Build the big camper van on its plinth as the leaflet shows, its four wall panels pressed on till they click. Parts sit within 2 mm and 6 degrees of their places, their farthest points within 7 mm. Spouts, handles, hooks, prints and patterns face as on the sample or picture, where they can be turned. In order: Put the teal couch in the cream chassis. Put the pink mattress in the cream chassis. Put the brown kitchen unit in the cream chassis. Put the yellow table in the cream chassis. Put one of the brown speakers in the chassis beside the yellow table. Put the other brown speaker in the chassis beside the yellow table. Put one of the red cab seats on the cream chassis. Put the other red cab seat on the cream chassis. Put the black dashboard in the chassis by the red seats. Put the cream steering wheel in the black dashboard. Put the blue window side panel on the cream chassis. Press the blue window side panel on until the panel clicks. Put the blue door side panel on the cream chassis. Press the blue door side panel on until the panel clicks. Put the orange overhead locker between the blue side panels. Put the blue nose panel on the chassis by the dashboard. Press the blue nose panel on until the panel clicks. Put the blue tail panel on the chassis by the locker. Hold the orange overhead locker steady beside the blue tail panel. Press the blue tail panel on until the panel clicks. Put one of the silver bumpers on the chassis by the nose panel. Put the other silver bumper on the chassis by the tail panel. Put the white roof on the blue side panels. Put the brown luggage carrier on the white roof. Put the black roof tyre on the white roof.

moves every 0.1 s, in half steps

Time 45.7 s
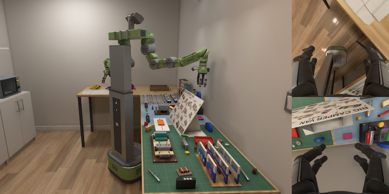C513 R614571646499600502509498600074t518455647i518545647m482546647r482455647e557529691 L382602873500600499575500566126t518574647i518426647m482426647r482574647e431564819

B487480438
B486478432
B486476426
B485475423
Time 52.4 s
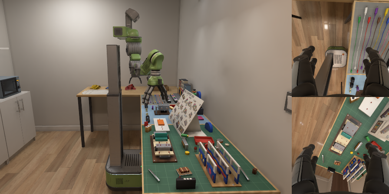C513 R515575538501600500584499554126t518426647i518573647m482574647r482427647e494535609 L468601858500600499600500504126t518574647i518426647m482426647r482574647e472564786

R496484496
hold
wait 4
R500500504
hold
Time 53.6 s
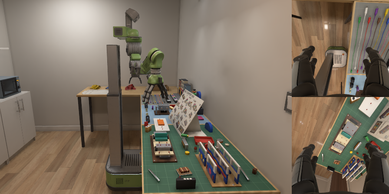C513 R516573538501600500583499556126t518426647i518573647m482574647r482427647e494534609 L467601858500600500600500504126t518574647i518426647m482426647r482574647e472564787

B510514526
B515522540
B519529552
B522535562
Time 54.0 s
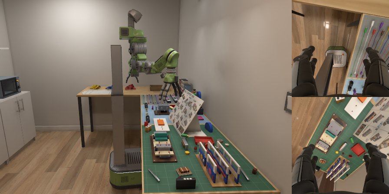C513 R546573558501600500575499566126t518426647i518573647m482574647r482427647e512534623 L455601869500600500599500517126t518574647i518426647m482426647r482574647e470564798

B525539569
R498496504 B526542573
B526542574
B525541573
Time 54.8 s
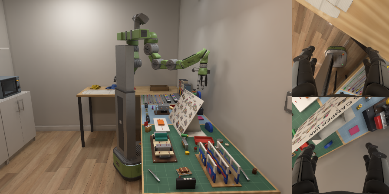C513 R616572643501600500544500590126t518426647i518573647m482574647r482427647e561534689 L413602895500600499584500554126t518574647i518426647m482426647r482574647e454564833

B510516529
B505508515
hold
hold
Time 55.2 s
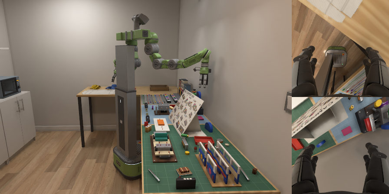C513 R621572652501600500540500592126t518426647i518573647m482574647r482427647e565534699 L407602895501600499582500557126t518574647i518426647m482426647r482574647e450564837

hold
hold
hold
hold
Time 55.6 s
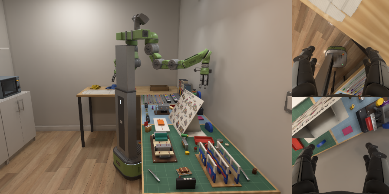C513 R621573651501600501540499592126t518426647i518573647m482574647r482427647e565534699 L408601895500600500582500557126t518574647i518426647m482426647r482574647e450564837

hold
hold
hold
R498504498
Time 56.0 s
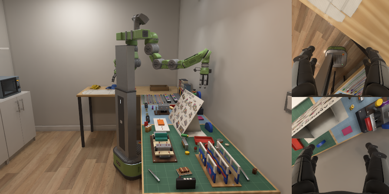C513 R621573651501600500540499592126t518426647i518573647m482574647r482427647e565534699 L408601895500600500582500557126t518574647i518426647m482426647r482574647e450564837

R498518506500496500500
R497540518500488500500
R496574530500476500500
R494602538500466500500
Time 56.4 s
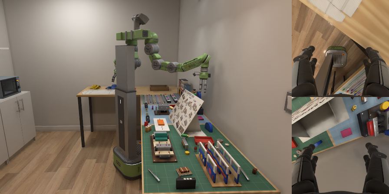C513 R621585656500600501528499596126t518426647i518573647m482574647r482427647e564540702 L408601895500600500582500557126t518574647i518426647m482426647r482574647e450564837

R495616542498460500500
R495616542498460500500
R494610538500464500500
R496594532500472500500
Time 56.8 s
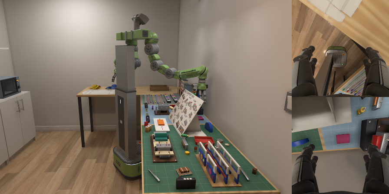C513 R620610664500600501501499600126t518426647i518573647m482574647r482427647e559555709 L408601895500600500582500557126t518574647i518426647m482426647r482574647e450564837

R495568520500484500500
R496540508500494498500
R498518502
hold
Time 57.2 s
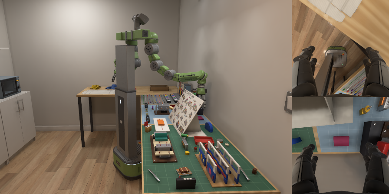C513 R620618666500600500496500600126t518426647i518573647m482574647r482427647e558559711 L408601895500600500582500557126t518574647i518426647m482426647r482574647e450564837

hold
hold
R498520502
R500544502
R502578504
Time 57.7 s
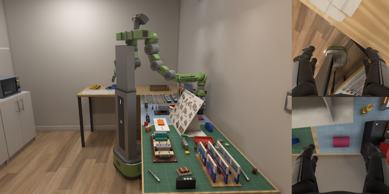C513 R620622666500600501496499600126t518426647i518573647m482574647r482427647e558560711 L408601895500600499582500557126t518574647i518426647m482426647r482574647e450564837

R504602504498500500500
R502608504
R502592504
R500564502
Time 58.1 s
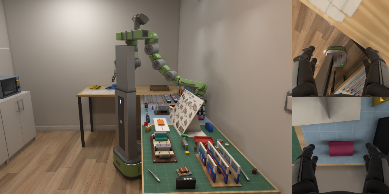C513 R621644667499600500496500600126t518426647i518573647m482574647r482427647e561561710 L408601895500600499582500557126t518574647i518426647m482426647r482574647e450564837

R498538500
R498516500
hold
hold
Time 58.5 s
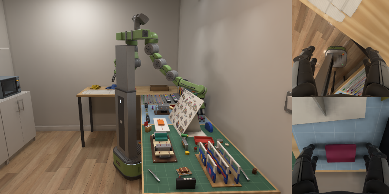C513 R621649667499600500496500600126t518426647i518573647m482574647r482427647e562561709 L408601895500600500582500557126t518574647i518426647m482426647r482574647e450564837

hold
hold
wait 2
R500498498
hold
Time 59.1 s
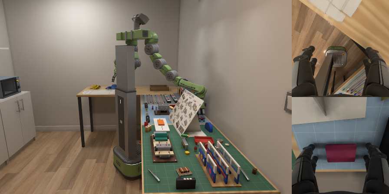C513 R621649667500600500496500600126t518426647i518573647m482574647r482427647e562560709 L408601895500600500582500557126t518574647i518426647m482426647r482574647e450564837

hold
hold
R498498502t500506500i500495500m500495500r500505500
Rt500511500i500489500m500489500r500510500
R498498502t500511499i500489499m500489499r500511499
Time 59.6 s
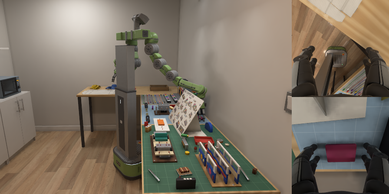C513 R621649667500600500496500600114t518435647i518565647m482565647r482434647e562560709 L408601895500600500582500557126t518574647i518426647m482426647r482574647e450564837

Rt500509499i500490499m500490499r500510499
Rt500506499i500490499m500489499r500511499
Rt500505500i500488500m500488500r500512500
Rt500505500i500488500m500488500r500512500
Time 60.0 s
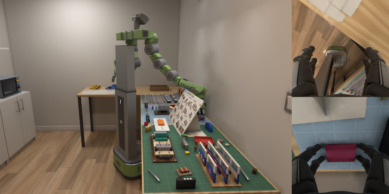C513 R621649667500600500496500600093t518443647i518552646m482552646r482448646e562561709 L408601895500600500582500557126t518574647i518426647m482426647r482574647e450564837

Rt500507500i500494500m500494500r500506500
Rt500508500i500495500m500495500r500505500
Rt500509500
Rt500499500i500493500m500493500r500507500
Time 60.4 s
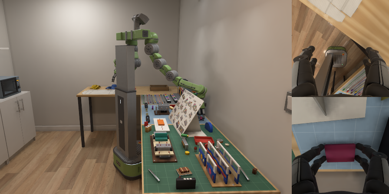C513 R621649667500600500496500600078t518452647i518547646m482547646r482453646e562561709 L408601895500600500582500557126t518574647i518426647m482426647r482574647e450564837

Rt500510500i500476497m500475497r500525497
Rt500526497i500455488m500455488r500546488
Rt500533495i500450484m500450484r500554483
Rt500525497i500461490m500460490r500545489
Rt500517499i500471495m500470495r500535494
Rt500510500i500481498m500480498r500525497
Rt500505500i500488499m500487499r500519499
Rt500501501i500492500m500491500r500514500
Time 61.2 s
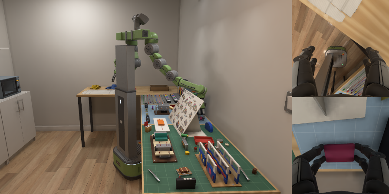C513 R621649667500600500496500600075t518452647i518543647m482543646r482453646e562561709 L408601895500600500582500557126t518574647i518426647m482426647r482574647e450564837

R498494500i500493500m500492500r500513500
R498478500t500503500i500491499m500490499r500516499
R498454498500504500500t500508500i500484498m500483498r500522498
R500424494500510500500t500512499i500479497m500478497r500527497
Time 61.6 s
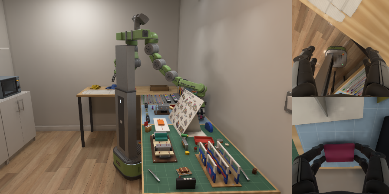C513 R621644667500600500497500600076t518451647i518543647m482543647r482452647e561562710 L408601895500600500582500557126t518574647i518426647m482426647r482574647e450564837

R497400486500516500500t500510500i500481498m500480498r500526497
R497388480500522500500t500508500i500483498m500482498r500523498
R499386476502526500500t500507500i500485498m500483498r500521498
R498386472502528500500t500506500i500486499m500485499r500520499
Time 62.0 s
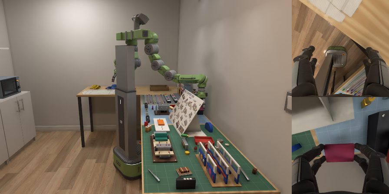C513 R621622663501600499512500599075t518452647i518543647m482543647r482453647e559559709 L408601895500600500582500557126t518574647i518426647m482426647r482574647e450564837

R498384470500530502500
R498384472500530502500t500505500i500487499m500486499r500519499
R500384472502528500500t500506500m500485499r500520498
R498386472502528500500
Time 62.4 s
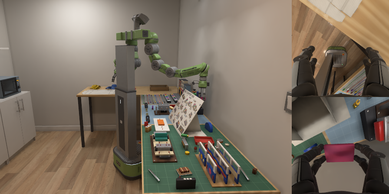C513 R621598657501600500533500594075t518451647i518543647m482543647r482453647e562550705 L408601895500600500582500557126t518574647i518426647m482426647r482574647e450564837

R496388474500526502500i500486499
R497402478500520502500
R499418480500514500500
R499444486500510500500e507450488 Le500502500
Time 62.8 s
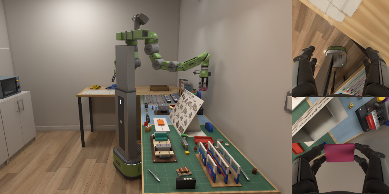C513 R621577651501600500548500588075t518451647i518543647m482544647r482453647e565537700 L408601895500600500582500557126t518574647i518426647m482426647r482574647e450564837

R498468494
R498484498
hold
hold
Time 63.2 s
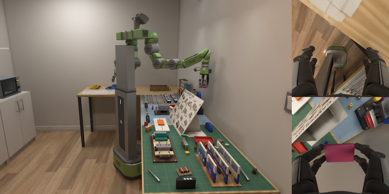C513 R621573650500600500549500587075t518451647i518543647m482544647r482453647e565533699 L408601895500600500582500557126t518574647i518426647m482426647r482574647e450564837

hold
hold
B499499499
B496495491
B491488478
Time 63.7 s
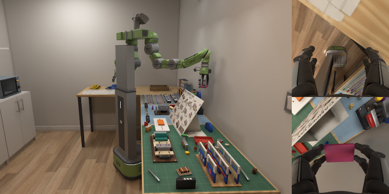C513 R619572647500600499551501586075t518451647i518543647m482544647r482453647e564533697 L410602895500600499583500556126t518574647i518426647m482426647r482574647e451564836

B486481463
B480475451
B475469441
B471465433
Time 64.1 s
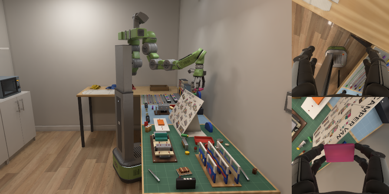C513 R596573610500600499563501577075t518451647i518543647m482544647r482453647e552533672 L428601888500600499591500542126t518574647i518426647m482426647r482574647e459564825

B469463428
R496500500 B469463426
B469463426
B470464429
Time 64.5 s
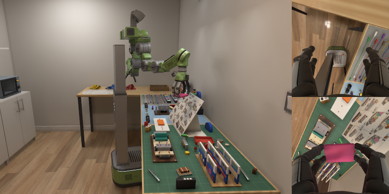C513 R554573565500600500579500561075t518451647i518543647m482544647r482453647e525533636 L452601873500600500598500521126t518574647i518426647m482426647r482574647e468564806

B472467435
B476471444
B481477454
B487483467
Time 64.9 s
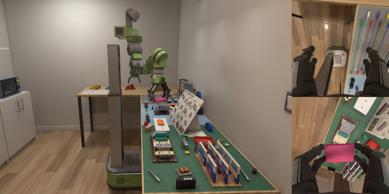C513 R517573539500600500588500548075t518451647i518543647m482544647r482453647e498533612 L465601859500600500600500505126t518574647i518426647m482426647r482574647e471564790

B493490481
hold
hold
hold
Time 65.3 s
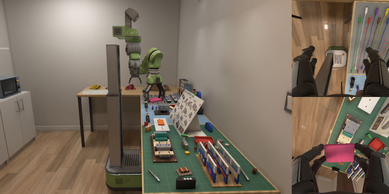C513 R514573538500600499589500546075t518451647i518543647m482544647r482453647e493533609 L468601859500600499600500503126t518574647i518426647m482426647r482574647e472564787

hold
hold
hold
hold
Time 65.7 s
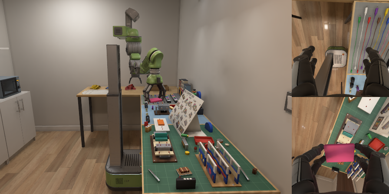C513 R513573537500600500589500546075t518451647i518543647m482544647r482453647e493533608 L468601858500600500600500503126t518574647i518426647m482426647r482574647e472564786

hold
hold
hold
R503514510500502500500
